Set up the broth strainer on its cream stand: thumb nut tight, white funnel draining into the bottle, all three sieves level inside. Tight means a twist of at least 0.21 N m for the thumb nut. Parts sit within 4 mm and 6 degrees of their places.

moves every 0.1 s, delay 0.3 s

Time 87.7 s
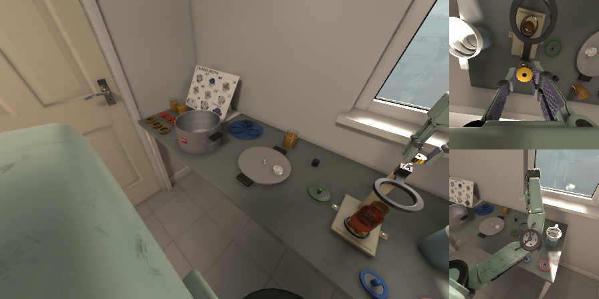C541 R626572322500600500416500555028e595550247

hold
R500504500
R500508500
R501511500
R500510500
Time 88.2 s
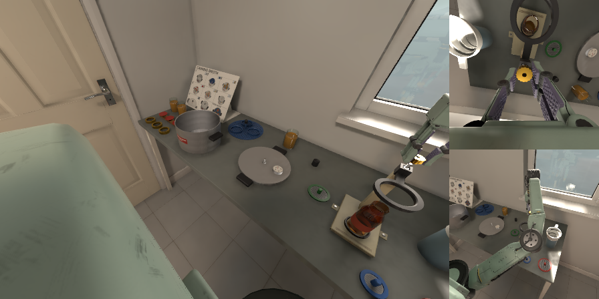C541 R626572322500600500416500554028e596550247

R500507500
R500504500
hold
R500502500
hold
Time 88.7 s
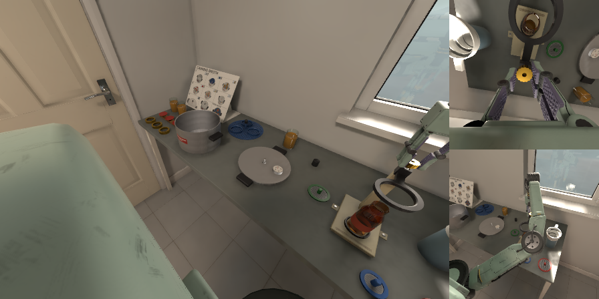C541 R626577322500600500416500554028e597552245

hold
R500502500500522500500
R500502500500545500500
R500502500500556500500
R500502500500557500500
R500502500500557500500
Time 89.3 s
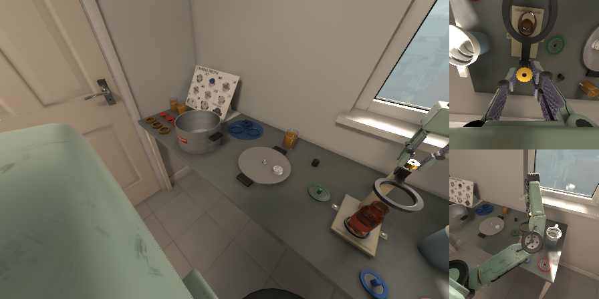C541 R626577323500600500429500571028e597552245

R500502500500558500500
R500502500500558500500
R500502500500557500500
R500502501500557500500
R500502501500557500500
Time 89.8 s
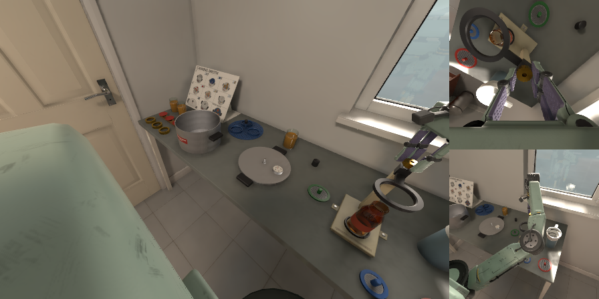C541 R626577322500600500524500597028e595549244

R500502501500556500500
R501502501500557500500
R501502501500557500500
R501502501500558500500
R501502501500557500500
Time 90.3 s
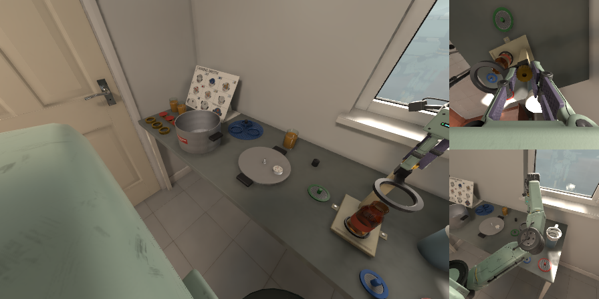C541 R626577322500600500595500530028e593544243

R501502500500558500500e498496499
R501502500500558500500
R501502500500558500500e501501500
R501502500500557500500e502503500
R501502500500557500500
